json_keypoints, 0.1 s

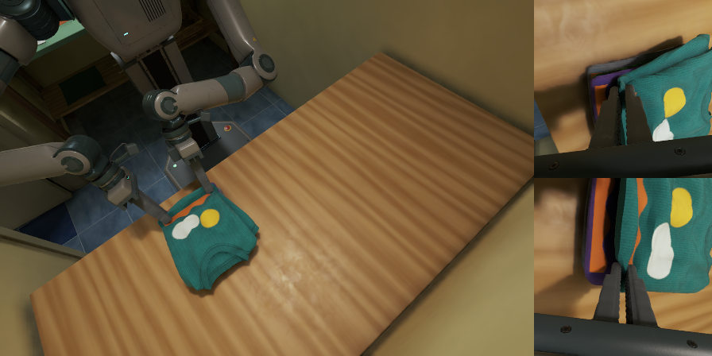R 571 -304 882, 46 14 -87, 89 -9 46, 8. L 576 -162 881, 45 -12 -89, 89 -3 45, 8. Base. Camera 994 -191 1540, -43 23 -87, 64 76 -11
{"right": {"points": [515.5, -320.9, 986.7, 559.0, -302.7, 875.5, 583.5, -305.3, 888.2]}, "left": {"points": [522.8, -147.5, 986.8, 588.7, -162.7, 886.8, 564.1, -161.9, 874.2]}, "base": [0.0, 0.0, 0.000]}

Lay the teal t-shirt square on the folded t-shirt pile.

{"right": {"points": [515.6, -321.0, 987.4, 558.4, -303.0, 875.9, 583.3, -305.5, 888.6]}, "left": {"points": [523.1, -147.5, 987.5, 588.7, -162.8, 887.3, 563.9, -162.1, 874.8]}, "base": [-0.1, 0.0, 0.000]}
